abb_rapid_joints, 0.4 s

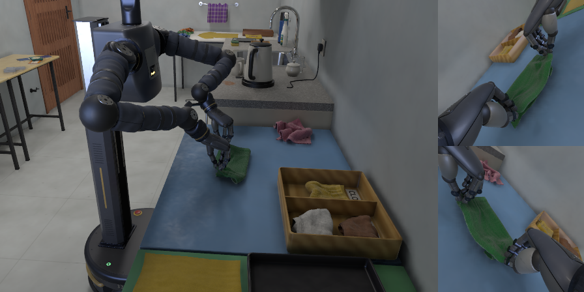R joints 53 76 -83 132 31 -45 52, 416 -239 68, 4 1 -100, 92 40 4, 0, tips 15 40 125, 21 53 126, 4 50 126, -12 47 122, -28 49 110. L joints 74 21 -109 122 19 -74 90, 405 -41 62, 9 -5 -99, -88 46 -11, 0, tips 15 -39 125, 20 -53 126, 4 -54 126, -13 -47 122, -28 -49 110. Torso joints 689. Base. Camera 558 -1333 670, -11 89 -43, 99 14 2
T_ROB_R: MoveAbsJ [52.6,76.1,-83.3,131.6,31.5,-45.0,51.9], vmax, fine, tool0;
T_ROB_R: g_MoveTo 0.0;
T_ROB_R: Set_thumb [14.9,40.1,124.9];
T_ROB_R: Set_index [21.2,52.6,125.8];
T_ROB_R: Set_middle [3.6,50.5,125.8];
T_ROB_R: Set_ring [-12.4,47.4,121.9];
T_ROB_R: Set_little [-28.0,49.4,109.6];
T_ROB_L: MoveAbsJ [73.7,20.8,-108.5,122.2,19.5,-74.4,90.3], vmax, fine, tool0;
T_ROB_L: g_MoveTo 0.0;
T_ROB_L: Set_thumb [15.4,-39.3,125.4];
T_ROB_L: Set_index [20.3,-53.1,126.2];
T_ROB_L: Set_middle [4.1,-54.1,125.6];
T_ROB_L: Set_ring [-12.8,-47.0,121.8];
T_ROB_L: Set_little [-27.9,-48.6,109.5];
Set_torso [689.0];
Set_base [0.0,0.0,0.0];

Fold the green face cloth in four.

T_ROB_R: MoveAbsJ [55.2,76.8,-82.0,134.4,36.9,-47.6,48.7], vmax, fine, tool0;
T_ROB_R: Set_thumb [18.0,64.3,114.6];
T_ROB_R: Set_index [20.2,40.1,120.8];
T_ROB_R: Set_middle [4.3,44.4,122.5];
T_ROB_R: Set_ring [-12.4,48.2,121.9];
T_ROB_R: Set_little [-28.0,49.3,109.6];
T_ROB_L: MoveAbsJ [77.4,22.9,-105.6,124.5,27.9,-74.1,86.4], vmax, fine, tool0;
T_ROB_L: Set_thumb [17.9,-65.3,114.4];
T_ROB_L: Set_index [19.6,-38.4,120.1];
T_ROB_L: Set_middle [4.5,-47.4,122.6];
T_ROB_L: Set_ring [-12.8,-46.9,121.8];
T_ROB_L: Set_little [-27.9,-48.5,109.5];
Set_base [-0.2,0.0,0.0];
